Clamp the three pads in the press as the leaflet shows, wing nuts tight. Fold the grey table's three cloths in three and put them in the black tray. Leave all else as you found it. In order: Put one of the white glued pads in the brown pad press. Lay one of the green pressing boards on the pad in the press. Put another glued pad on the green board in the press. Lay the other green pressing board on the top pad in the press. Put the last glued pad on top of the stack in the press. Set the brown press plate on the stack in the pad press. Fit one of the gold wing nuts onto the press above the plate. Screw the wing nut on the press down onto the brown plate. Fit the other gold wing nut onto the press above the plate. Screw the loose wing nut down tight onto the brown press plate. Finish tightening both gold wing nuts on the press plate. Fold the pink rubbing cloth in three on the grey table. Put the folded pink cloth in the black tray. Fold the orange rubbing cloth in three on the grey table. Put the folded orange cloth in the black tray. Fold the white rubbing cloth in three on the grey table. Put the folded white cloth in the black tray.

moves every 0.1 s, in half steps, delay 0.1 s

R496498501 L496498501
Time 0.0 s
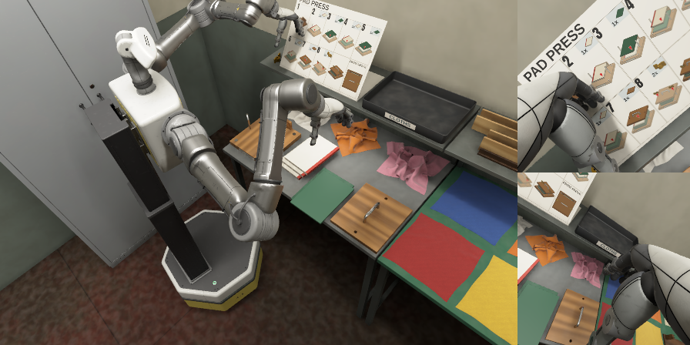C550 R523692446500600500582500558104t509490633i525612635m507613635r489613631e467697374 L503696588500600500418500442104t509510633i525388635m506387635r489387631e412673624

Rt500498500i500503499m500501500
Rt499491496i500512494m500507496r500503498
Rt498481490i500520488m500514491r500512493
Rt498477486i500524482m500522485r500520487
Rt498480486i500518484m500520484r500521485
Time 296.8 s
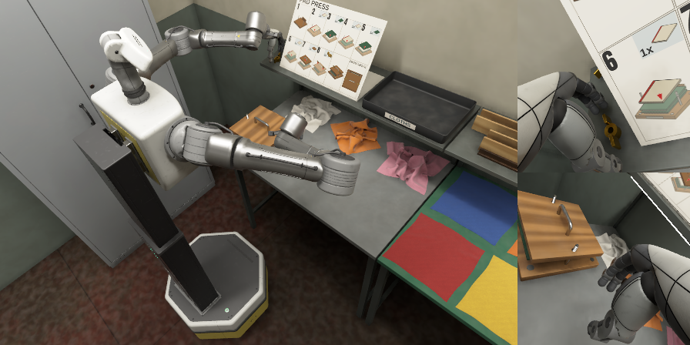C550 R498766507500600500510500599054t513515634i525586636m506586635r489587631e525690402 L487729615500600500452500412075t511495634i526404636m507404635r489456572e385690599

L498512500
L498510500
L496506499
L496502499
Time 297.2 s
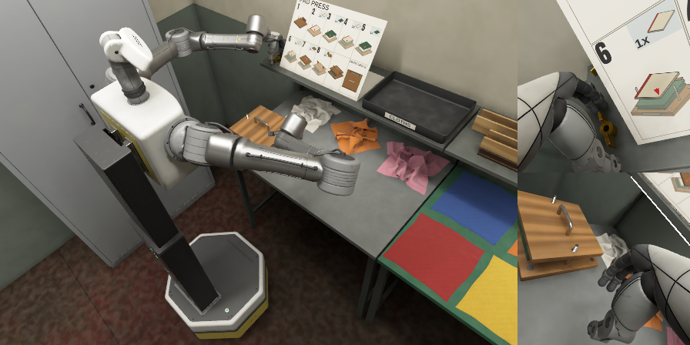C550 R498766507500600500510500599054t513515634i525586636m506586635r489587631e525690402 L487731615500600500452500412075t511495634i526404636m507404635r489456572e385691598

hold
hold
Lt500497500i500502500m500504500
Lt501494500i500506500m500507500
Lt502491500i500509500m500510500
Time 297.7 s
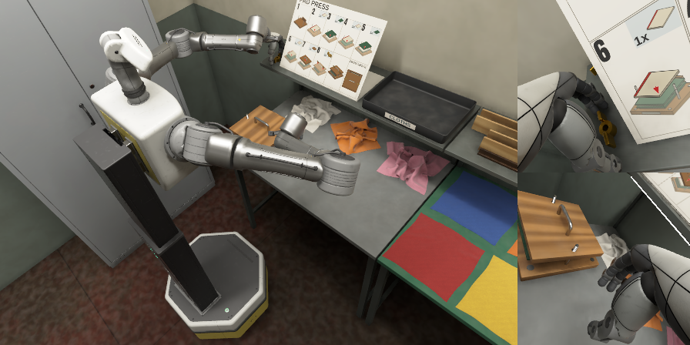C550 R498766507500600500510500599054t513515634i525586636m506586635r489587631e525690402 L487732615500600500452500412072t511494634i526405636m507406635r489456572e385691598

Lt502489500i500510500m500510500
Lt502490500i500510500m500511500
Lt502490500i500511500m500511500
Lt500503500i500500499m500511500
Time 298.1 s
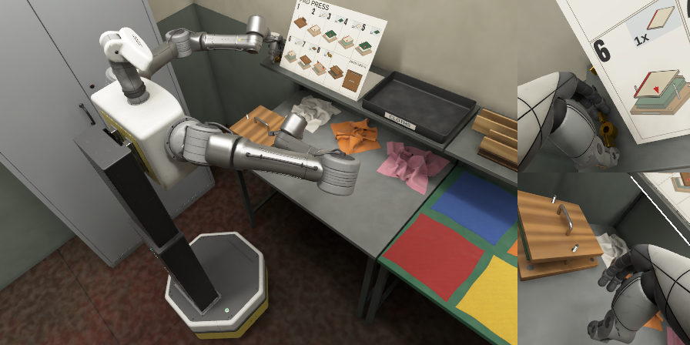C550 R498766507500600500510500599054t513515634i525586636m506586635r489587631e525690402 L487732615500600500452500412049t513483634i526416636m507419635r489456572e385691598

Lm500511500
Lt500498499i499503499m500500499r500500499
Lt501489499i499508500m500500499r500500497
Lt501485498i499510499m500500498r500500497
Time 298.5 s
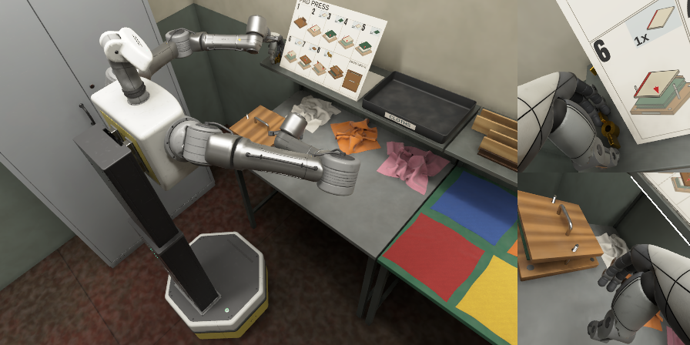C550 R498766507500600500510500599054t513515634i525586636m506586635r489587631e525690402 L487732615500600500452500412041t514481634i526421635m507426635r489456571e385691598

Lt501489499r500500497
Lt500492499i499507499m500503499r500500497
Lt500495499m500502500r500500497
Lt500495499i500506499m500502500r500500497
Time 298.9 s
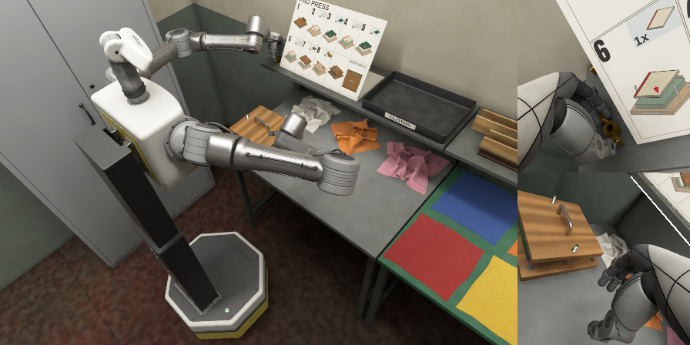C550 R498766507500600500510500599054t513515634i525586636m506586635r489587631e525690402 L487732615500600500452500412024t516469633i525427635m506431633r489456566e385691598

Lt499496499i500506499m500502500r500500497
Lt499496500r500499497
Lt499496500i499505500m500502501r500499497
Lt500495499i499505499m500502500
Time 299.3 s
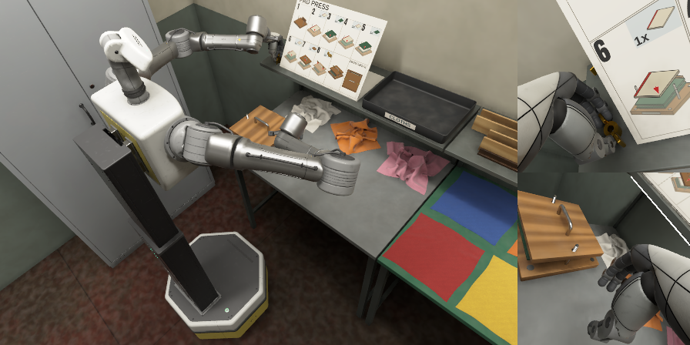C550 R498766507500600500510500599054t513515634i525586636m506586635r489587631e525690402 L487732615500600500452500412021t516468633i526429635m506433633r489455563e385691598

Lt500496499i499504499m501501500
Lt499501500i499500500m501497501r500501504
Lt499505501i500495501m501492502r500502507
Lt499507502i500494501m500491502r500502507
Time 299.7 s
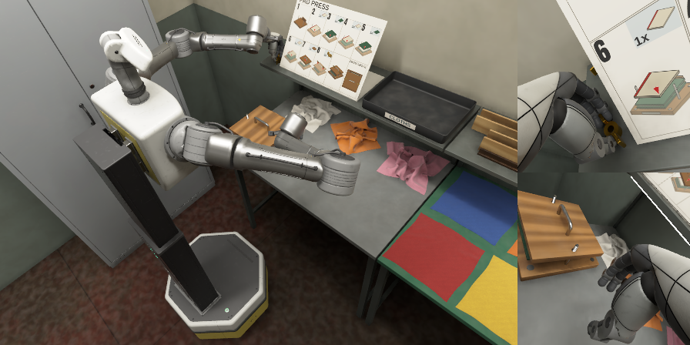C550 R498766507500600500510500599054t513515634i525586636m506586635r489587631e525690402 L487732615500600500452500412024t515469633i526428635m507431634r489456566e385691598

Lt499507501i500495500m500492501r500500506
Lt499505500i499497500m500494500
Lt500502500
Lt500499500
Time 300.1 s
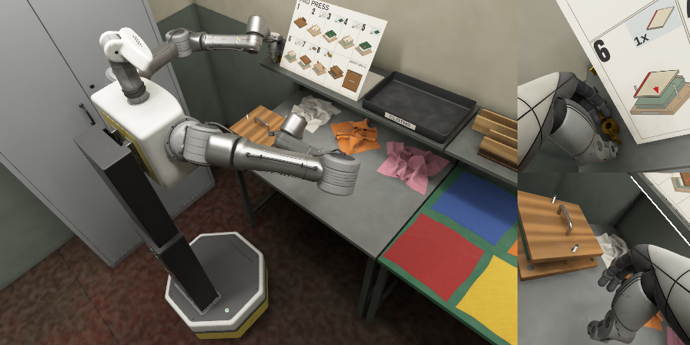C550 R498766507500600500510500599054t513515634i525586636m506586635r489587631e525690402 L487732615500600500452500412038t514476634i526422636m506423635r489457571e385691598

hold
L496502499t500495499i500502499m501500500
L496506499t501491498i499505499m500503499r500500497
L498508500t501489498i499506499m500505499
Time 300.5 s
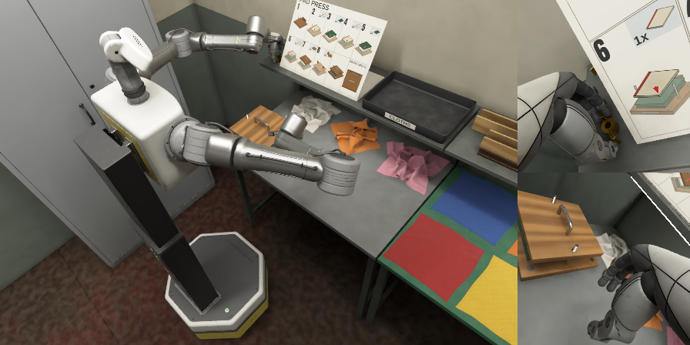C550 R498766507500600500510500599054t513515634i525586636m506586635r489587631e525690402 L487732615500600500452500412033t515472634i526423635m506423635r489456571e385692598

L498506500t500491498r500500497
Lt500495499i499504500m500503500r500500497
Lt499500500r500500497
Lt499503501i500501500m501500501r500500497
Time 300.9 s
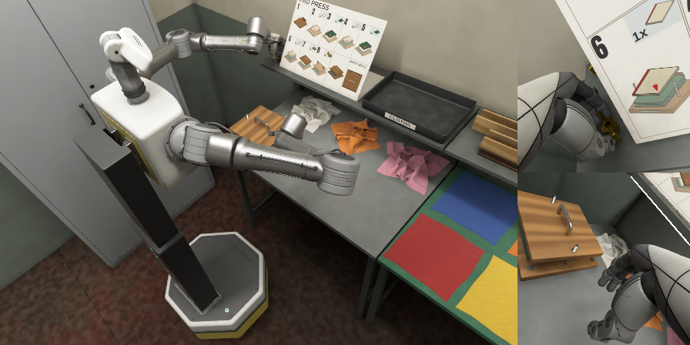C550 R498766507500600500510500599054t513515634i525586636m506586635r489587631e525690402 L487733615500600500452500412023t516465632i525426635m506427634r489456567e385692598

Lt499505501r500499497
Lt500498500i500503500m501502500
Lt500492498i499506499m500504499
Lt500490498m500505499r500499498
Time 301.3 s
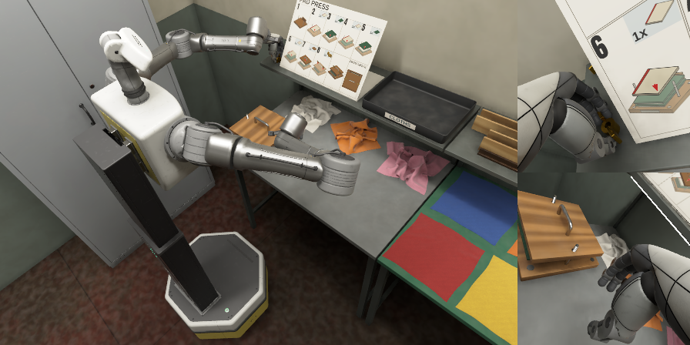C550 R498766507500600500510500599054t513515634i525586636m506586635r489587631e525690402 L487733615500600500452500412022t516466633i526427635m506428634r489455564e385692598

Lt500491498i499506499
Lt500492498m500504499r500499498
Lt500492498i499506499r500499498
Lt500491498i499506499
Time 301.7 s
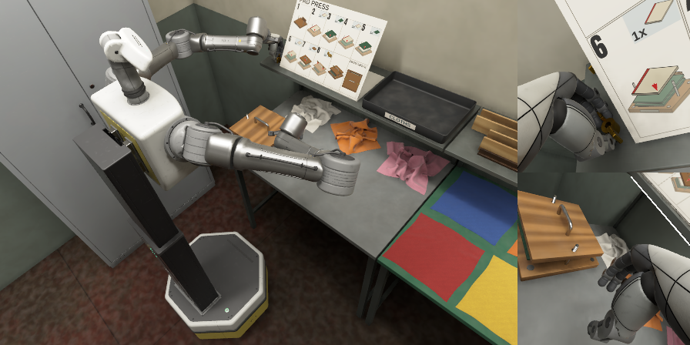C550 R498766507500600500510500599054t513515634i525586636m506586635r489587631e525690402 L487733615500600500452500412019t516465633i526429635m506430634r489454562e385692598

Lt500491498
Lt500491498m501503500
L496496499t500490497i499506498
L498490500t500490497m501504499
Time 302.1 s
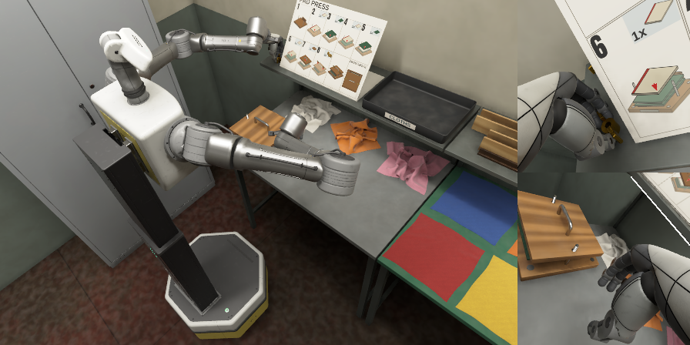C550 R498766507500600500510500599054t513515634i525586636m506586635r489587631e525690402 L487733615500600500452500412018t516464633i526429635m506431634r489454560e385692598

L498484500t500490497i498507498
L496478499t500491498m500504499
L496476499t500490497m500503499
L496474499t500490497
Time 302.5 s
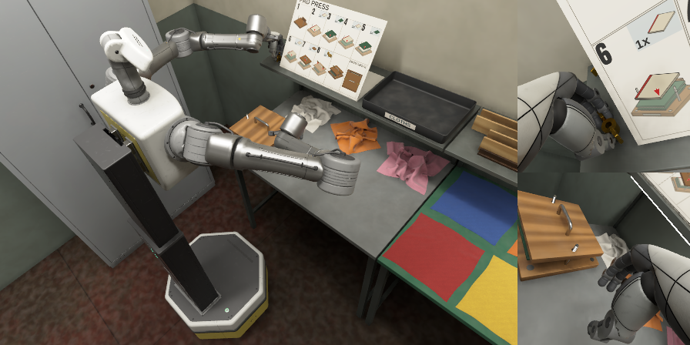C550 R498766507500600500510500599054t513515634i525586636m506586635r489587631e525690402 L487730615500600500452500412017t516464633i526430635m506432634r489454560e385690599

L496480499t501490497m500503499e504484501
L496488499t501490497
Lt500490497
Lt500490497
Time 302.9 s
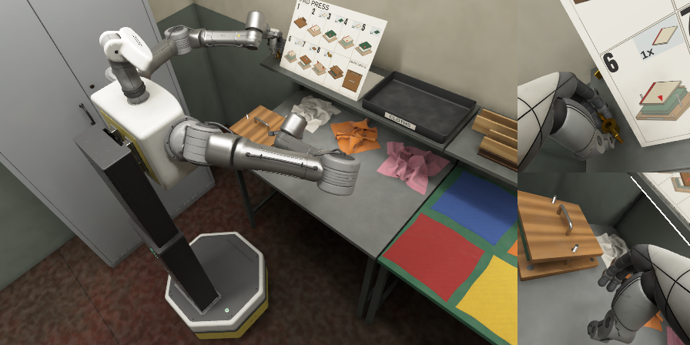C550 R498766507500600500510500599054t513515634i525586636m506586635r489587631e525690402 L487727615500600500452500412017t516464633i526430635m506432634r489454560e385688599

Lt500490497
L491496494t500490497
L480496486t500490497
L467494476t500490497
L457492468t500490497
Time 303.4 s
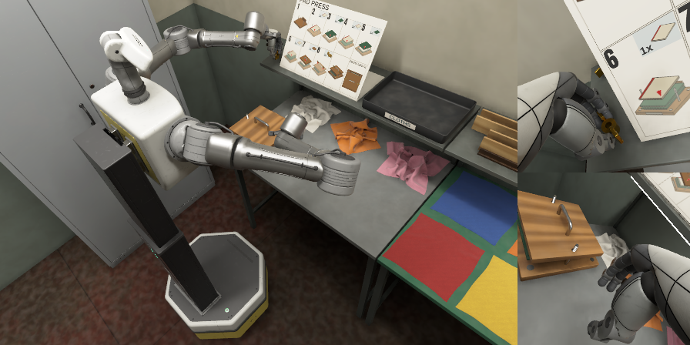C550 R498766507500600500510500599054t513515634i525586636m506586635r489587631e525690402 L485727613500600500452500412017t516464633i526430635m506432634r489454560e384688599

L447492463500498500500t500490497
L438496457500496498500t500490497
L433502454501492496500t500490497e456510511
L427508453501486496500t500490497
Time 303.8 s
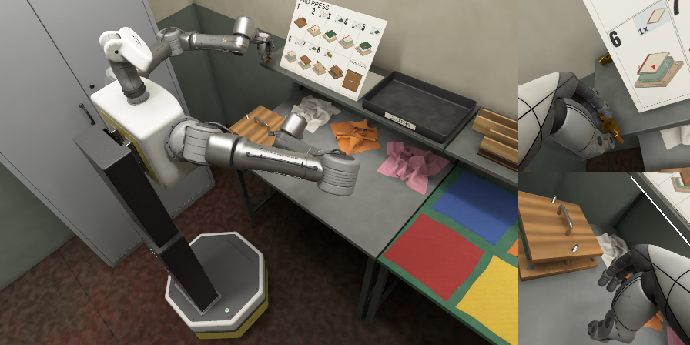C550 R498766507500600500510500599054t513515634i525586636m506586635r489587631e525690402 L473726604503600501454502411017t516464633i526430635m506432634r489454560e373691602

L427514453501482494500t500490497
L426524455501480494500t500490497
L432534458503478492500t500490497
L438546461504474490500t500490497
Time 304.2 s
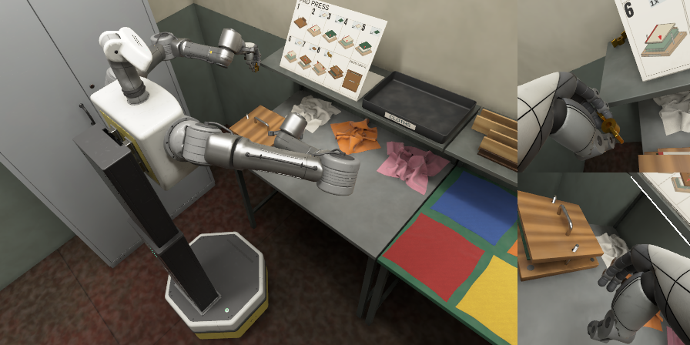C550 R498766507500600500510500599054t513515634i525586636m506586635r489587631e525690402 L460730596507600503465506406017t516464633i526430635m506432634r489454560e366695603

L445558464504474490500t500490497e479548490
L453568468503476492500t500490497
L458572473503480494500t500490497
L464574476501484494500t500490497
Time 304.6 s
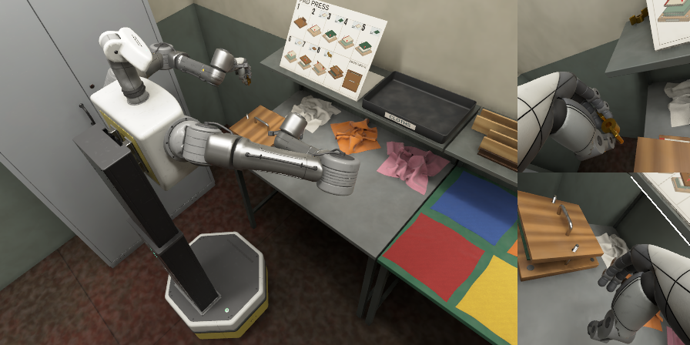C550 R498766507500600500510500599054t513515634i525586636m506586635r489587631e525690402 L449744589514599509484511402017t516464633i526430635m506432634r489454560e360708600

L469576479501490496500t500490497
L473578481t500490497e483542483
L478578484t500490497e484534485
L484572489t500490497e487532484
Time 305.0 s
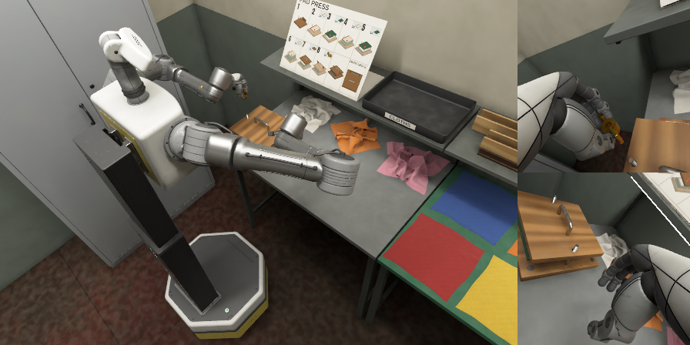C550 R498766507500600500510500599054t513515634i525586636m506586635r489587631e525690402 L444760585515598510489511401017t516464633i526430635m506432634r489454560e355718596

L489566492t500490497e488528486
L491558494t500490497e492524487
L494550497t500490497e496520489
L496540499t500490497e498518489
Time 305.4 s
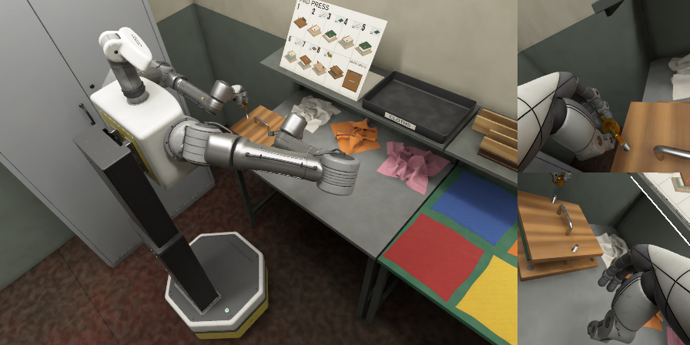C550 R498766507500600500510500599054t513515634i525586636m506586635r489587631e525690402 L442773584515598510489511401017t516464633i526430635m506432634r489454560e353723594

L498530500t500490497e499514492
L496524499t500490497e501510494
L496516497t500490497e501506496
Lt500490497
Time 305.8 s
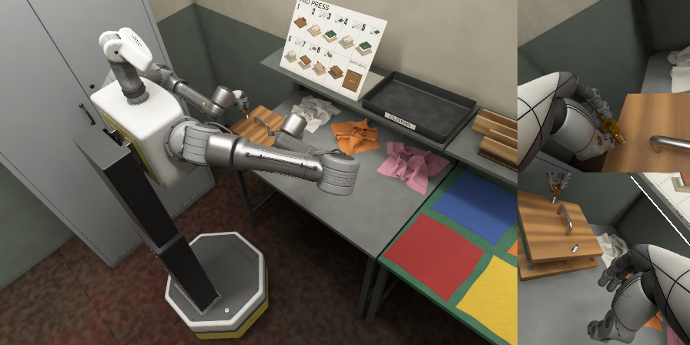C550 R498766507500600500510500599054t513515634i525586636m506586635r489587631e525690402 L442779584515598510489511401017t516464633i526430635m506432634r489454560e353725593

L498500500t500490497
Lt500490497
Lt500490497
Lt500490497
Lt499490497
L498500500t499490497
L498502500t499490497
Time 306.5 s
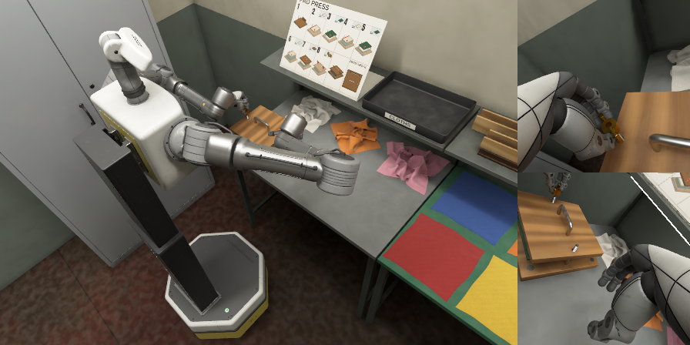C550 R498766507500600500510500599054t513515634i525586636m506586635r489587631e525690402 L442779584515598510489511401017t516464633i526430635m506432634r489454560e353726592

L498506498t499490497
L498506498t499490497
L498506500t499490497
L498504500t499490497
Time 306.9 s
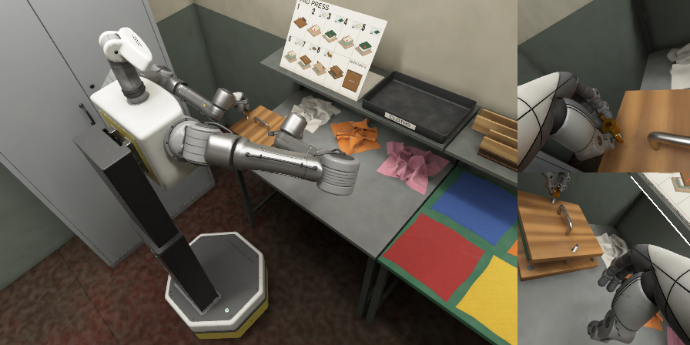C550 R498766507500600500510500599054t513515634i525586636m506586635r489587631e525690402 L442781584515598509489511401017t516464633i526430635m506432634r489454560e352726592

L498504500t499490497
L498504500t499490497
L498506500t499490497
L498504500t499490497
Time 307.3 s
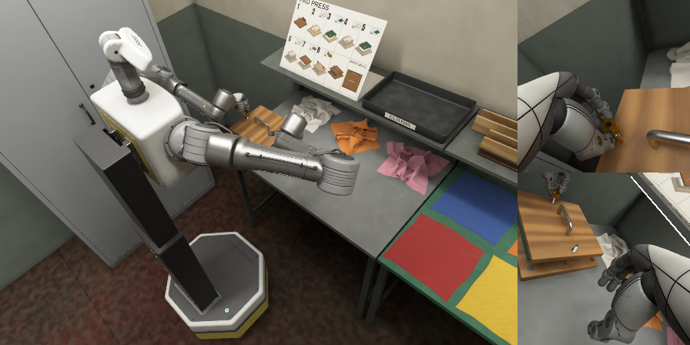C550 R498766507500600500510500599054t513515634i525586636m506586635r489587631e525690402 L442782584515598509489511401017t516464633i526430635m506432634r489454560e352727591

L496502499t499490497
Lt499490497
Lt499490497
Lt499490497
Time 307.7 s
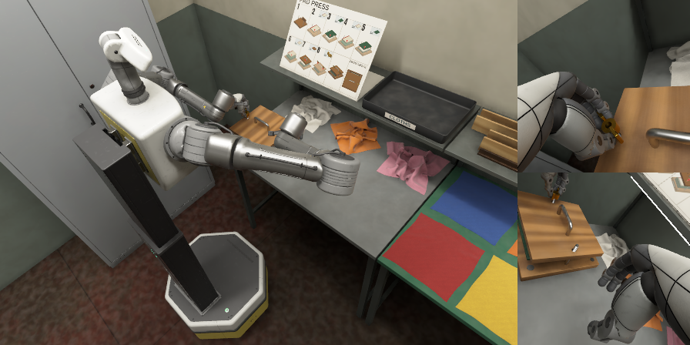C550 R498766507500600500510500599054t513515634i525586636m506586635r489587631e525690402 L442783584515598510489511401017t516464633i526430635m506433634r489454560e352727591

Lt499490497
L498500500t499490497
L498504500t499490497
L498506500t499490497
Lt499490497
L498500498t499490497
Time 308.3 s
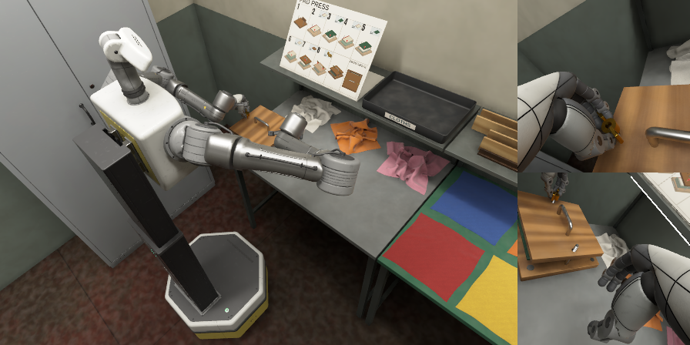C550 R498766507500600500510500599054t513515634i525586636m506586635r489587631e525690402 L442784584515598510489511401017t516464633i526430635m506433634r489454560e352728591

Lt499490497
Lt499490497
Lt499490497
L498498500t499490497
L498502500t499490497
L498504500t499490497
L498504500t499490497
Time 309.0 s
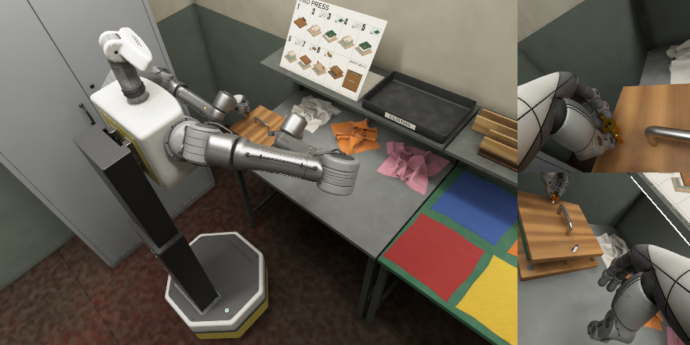C550 R498766507500600500510500599054t513515634i525586636m506586635r489587631e525690402 L442785584515598509489511401017t516464633i526430635m506433634r489454560e352728591

L498502500t499490497
Lt499490497
Lt499490497
Lt499490497
Lt499490497i499507498
Lt499490497
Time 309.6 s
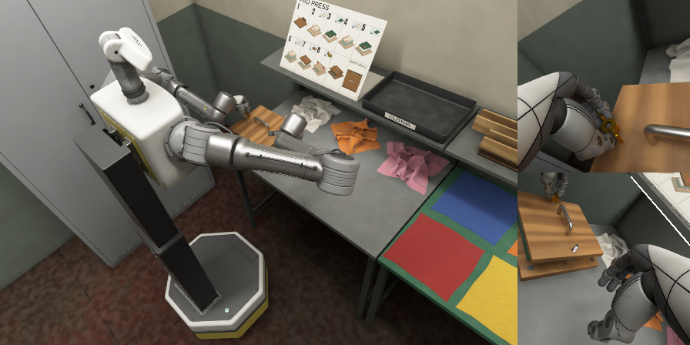C550 R498766507500600500510500599054t513515634i525586636m506586635r489587631e525690402 L442785584515598509489511401017t516464633i526430635m506433634r489454560e352728591

L496502499t498490497
L496504499t498490497
L498504500t498490497
L498502500t498490497m501502500
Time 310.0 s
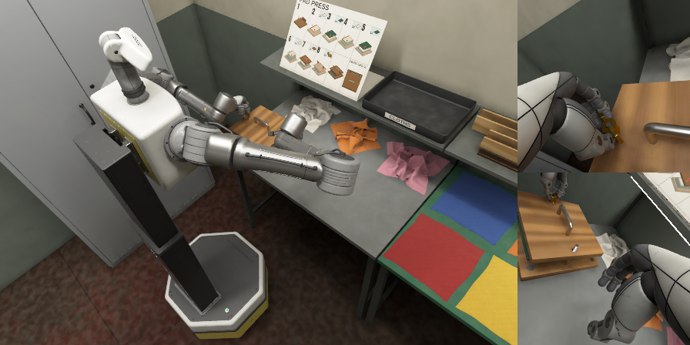C550 R498766507500600500510500599054t513515634i525586636m506586635r489587631e525690402 L442786584515598509489511401016t516464633i527430635m506433634r489454560e352729590

Lt499490497
L498500500t499490497
Lt499490497
Lt499490497m500503499
Lt499490497
L498500502500514500500t499490497e492482511
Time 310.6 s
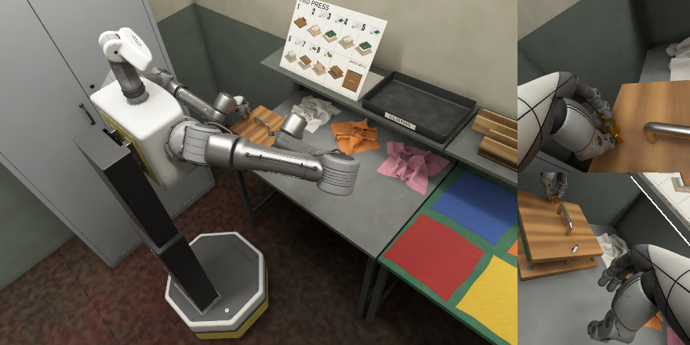C550 R498766507500600500510500599054t513515634i525586636m506586635r489587631e525690402 L442786584515598510489511401016t516464633i527430635m507433634r489454560e352729590

L498500502500530500500t499490497
L497500504500536500500t499490497
L495500503500538498500t499490497
L497500504500538498500t499490497e468464519
